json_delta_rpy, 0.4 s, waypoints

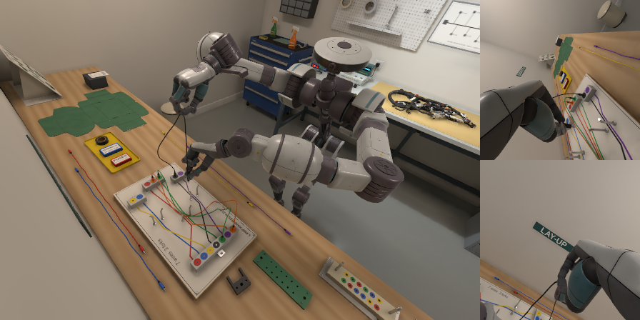R 873 -159 411, 42 0 -91, 91 1 42, 0, tips 24 51 134, 28 65 135, 9 56 79. L 878 -133 171, 60 -10 -79, -1 99 -13, 0, tips 20 -45 153, 25 -66 155, 8 -55 84. Base. Camera 1207 352 777, -59 -45 -67, -68 72 11

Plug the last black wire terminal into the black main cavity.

{"right": {"position": {"x": 12.5, "y": 36.2, "z": -19.7}, "rotation": {"roll": 0.2, "pitch": 3.4, "yaw": 0.0}, "thumb": {"thumb_x": 4.1, "thumb_y": 21.7, "thumb_z": -14.3}, "index": {"index_x": 4.2, "index_y": -19.4, "index_z": -13.5}, "middle": {"middle_x": 0.0, "middle_y": 0.2, "middle_z": -0.3}}, "left": {"position": {"x": 13.0, "y": 53.2, "z": 3.6}, "rotation": {"roll": -0.9, "pitch": 0.3, "yaw": 0.0}, "thumb": {"thumb_x": 2.0, "thumb_y": -10.0, "thumb_z": -2.0}, "index": {"index_x": 1.1, "index_y": 9.6, "index_z": -3.1}, "middle": {"middle_x": 0.0, "middle_y": -1.0, "middle_z": -4.6}}}
